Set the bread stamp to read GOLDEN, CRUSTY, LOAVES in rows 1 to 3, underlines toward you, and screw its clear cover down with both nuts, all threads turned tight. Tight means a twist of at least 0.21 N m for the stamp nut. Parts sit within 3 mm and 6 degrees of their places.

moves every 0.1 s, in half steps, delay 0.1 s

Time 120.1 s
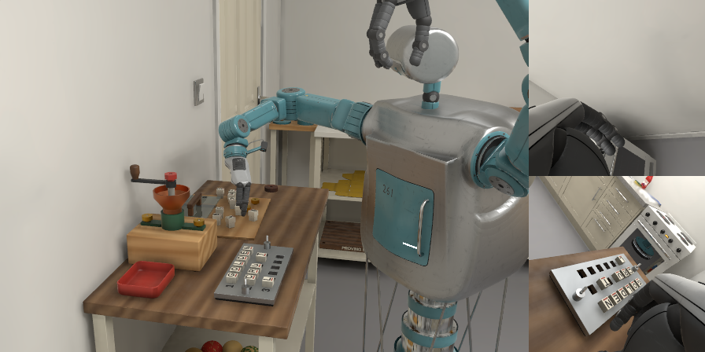C518 R487630594500600501500501400017t515525624i515569625m506544574e527574671 L551517445500600500588500547045t515483624i521423625m504423625e613527445

R477498578500540500500
R478498580500540500500
R480498580500540500500e561534526
R480500580502538500500e555534521
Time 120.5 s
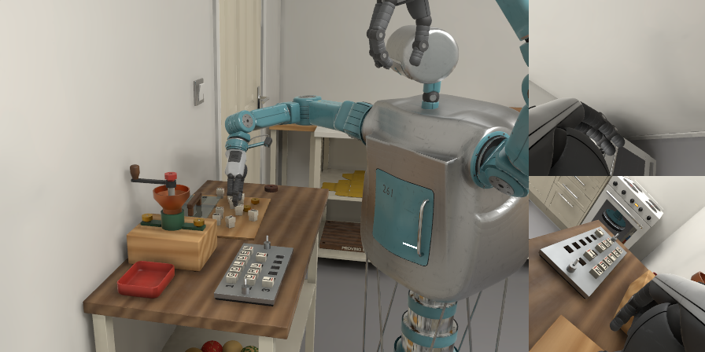C518 R483630609500600500474500403017t515525624i515569625m506544574e541581678 L551517445500600500588500547045t515483624i521423625m504423625e613527445

R479500578502538500500e550530516
R479500578500540500500
R480500580500540500500
R480500580502540500500
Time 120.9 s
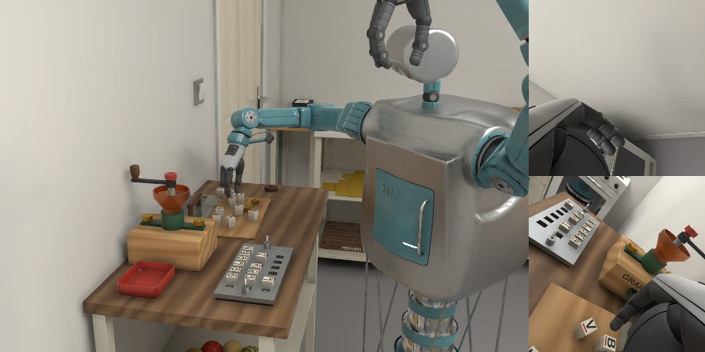C518 R479630626501600500448500415017t515525624i515569625m506544574e551586681 L551517445500600500588500547045t515483624i521423625m504423625e613527445

R478502580502540500500
R477502578500540502500e529514504
R479502578500540502500e527516503
R479502578500538500500e525510503
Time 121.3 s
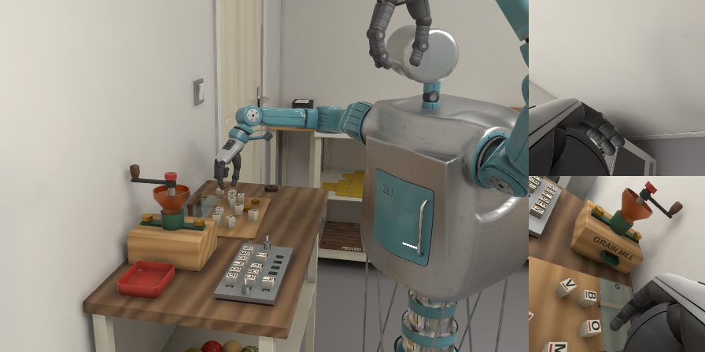C518 R473630644500600500423500436017t515525624i515569625m506544574e558589682 L551517445500600500588500547045t515483624i521423625m504423625e613527446

R480504580500538500500e519504502
R480508580502540500500e513502501
R479510578502540500500e513502501
R479512576500540502500e506502501
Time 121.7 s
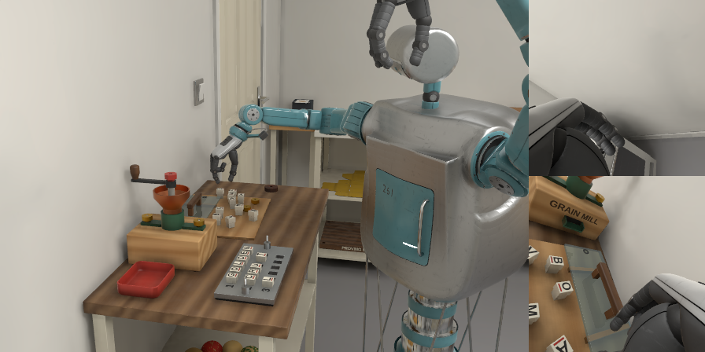C518 R470631659501600500410501457017t515525624i515569625m506544574e560590683 L551517445500600500588500547045t515483624i521423625m504423625e613527445

R481514573500540502500e504498501
R483518565500540500500e500500500
R486524552502540500500
R491526535502540502500
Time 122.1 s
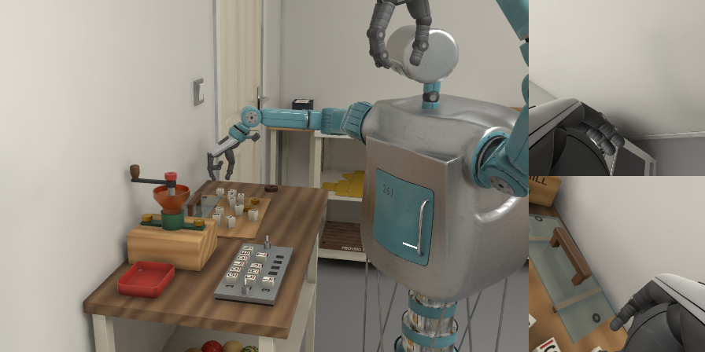C518 R466635673501600500401500486017t515525624i515569625m506544574e561590683 L551517446500600500588500547045t515483624i521423625m504423625e613527445

R496524519500536502500
R499514506500524502500
R500506502
hold
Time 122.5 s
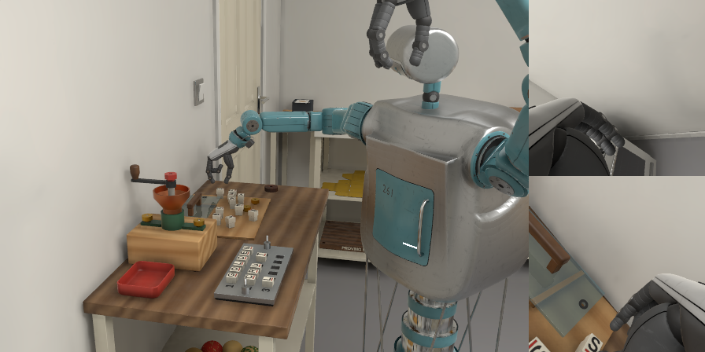C518 R465639676500600500400500504017t515525624i515569625m506544574e562589683 L551517445500600500588500547045t515483624i521423625m504423625e613527445

hold
hold
R502514498
R501526496500500498500
R502530498
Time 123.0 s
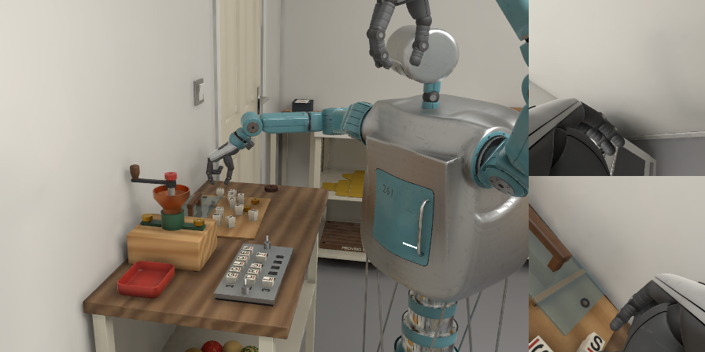C518 R466641675500600500400500504017t515525624i515569625m506544574e562589683 L551517445500600500588500547045t515483624i521423625m504423625e613527445

R500526500t500502500i500497500e500508498
R500520500t500504500i500495500
R500512500t500504500i500495500
R500506500t500504500i500495500
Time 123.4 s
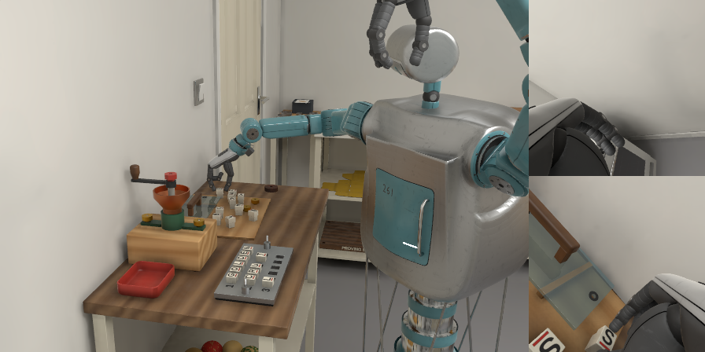C518 R466646675500600500400500504012t515528624i515565626m506544574e561590682 L551517445500600500588500547045t515483624i521423625m504423625e613527445

Rt500499500i500499500
Rt500504499i501494498m500500499
Rt500510498i501490497m500500497
Rt501513496i502488496
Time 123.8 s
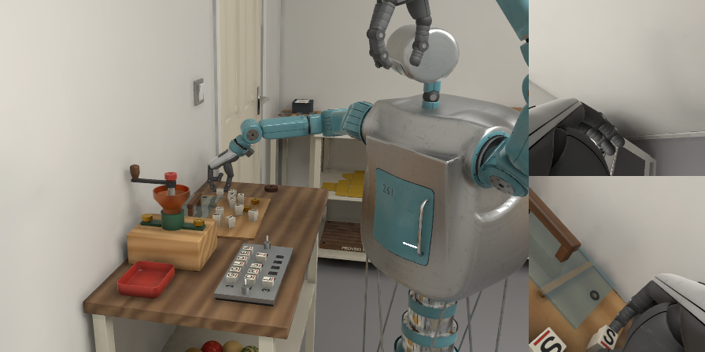C518 R466646675500600500400500504011t515528624i516563625m506544573e561590682 L551517445500600500588500547045t515483624i521423625m504423625e613527445

R500488500m500500497
R500468500t501513496i502488496m500500497
R500446490m500500497
R501430473500502500500m500500497
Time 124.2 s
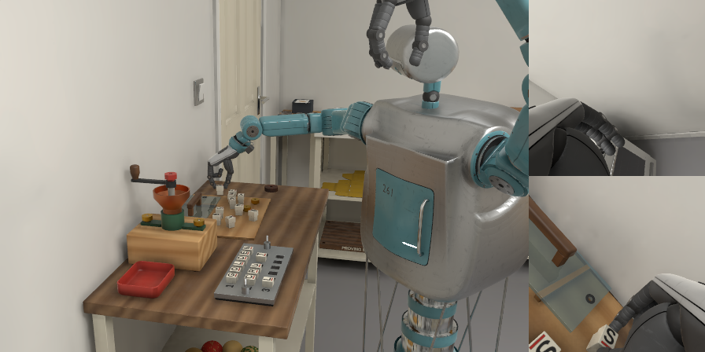C518 R466638674500600500400500504010t515529624i516563625m506544568e562589683 L551517446500600500588500547045t515483624i521423625m504423625e613527445

R501432445500506500500e492496500
R505450415500506500500m500500497e485496499
R507468394500506500500e477490499
R511484387500508500500m500500497e469490496
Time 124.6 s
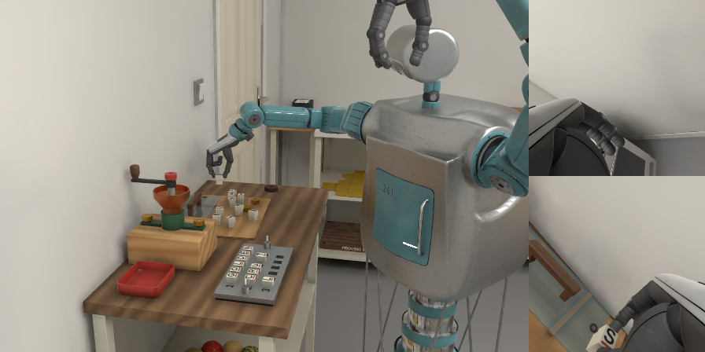C518 R467628655500600500400500509010t515529624i516563625m506544565e559587683 L551517445500600500588500547045t515483624i521423625m504423625e613527445

R515490387500508500500
R517494386500506500500
R519496386498506498500m500501499
R522498387498508498500
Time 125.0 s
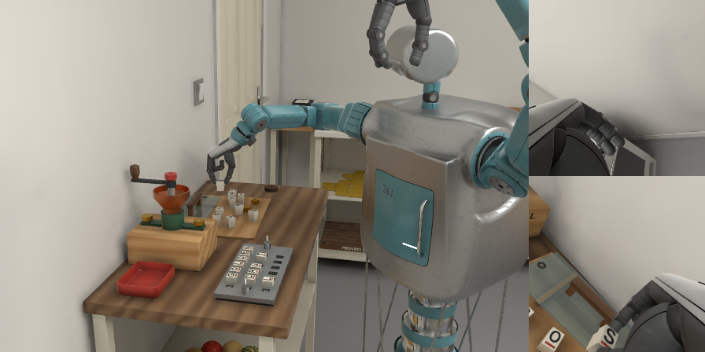C518 R470627634500600500401500513010t515529624i516563625m506544563e549583681 L551517445500600500588500547045t515483624i521423625m504423625e613527446

R523500387500508498500
R525500386500508500500
R526502388498506500500
R528502390498506498500
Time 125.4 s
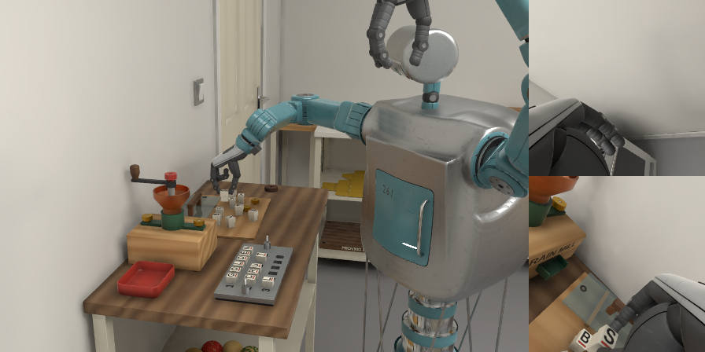C518 R476627608500600500402500519010t515529624i516563625m507545563e531576673 L551517445500600500588500547045t515483624i521423625m504423625e613527446

R530504390e402454422
R532504389e406448409
R533504391500502500500e414454399
R537506392
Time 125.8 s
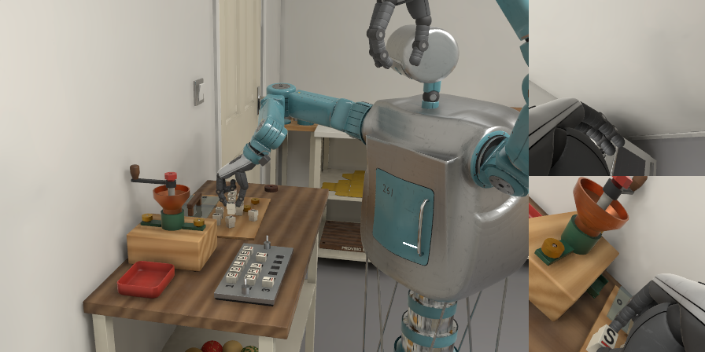C518 R483628585500600500402500521010t515529624i516563625m507545563e511566654 L551517445500600500588500547045t515483624i521423625m504423625e613527446

R539508392
R541510391
R541512393
R544516395t502513497i501488497e469498370
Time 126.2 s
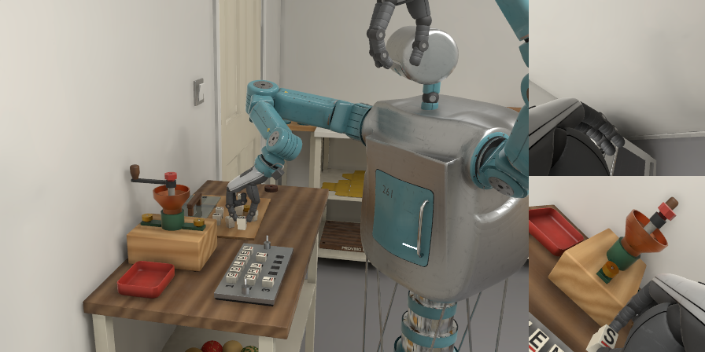C518 R492630562500600501402500521010t515529624i516563625m507545563e499564628 L551517445500600500588500547045t515483624i521423625m504423625e612527446

R544528405e481506377
R542540418e490520392
R531546443
R515546472
